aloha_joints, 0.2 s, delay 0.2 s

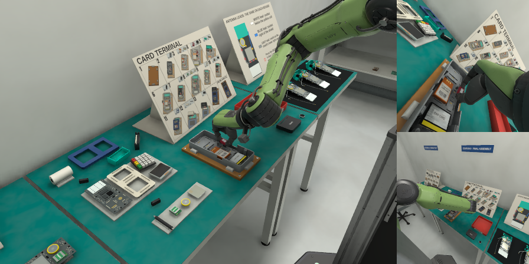R joints -36 53 122 -102 102, 217 -481 869, -21 -21 -95, 19 -97 17, 7, tips 15 31 124, 15 62 126, 7 44 65, -10 42 58. Torso joints 771. Base. Camera 787 66 1443, -53 -63 -57, -76 65 0
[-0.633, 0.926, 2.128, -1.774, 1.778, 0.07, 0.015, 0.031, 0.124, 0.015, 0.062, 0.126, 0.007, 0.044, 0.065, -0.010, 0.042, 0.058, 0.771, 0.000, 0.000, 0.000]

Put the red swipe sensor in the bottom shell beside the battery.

[-0.632, 0.924, 2.129, -1.777, 1.777, 0.00, 0.016, 0.037, 0.122, 0.017, 0.056, 0.124, 0.007, 0.044, 0.066, -0.010, 0.042, 0.059, 0.762, 0.000, 0.000, 0.000]
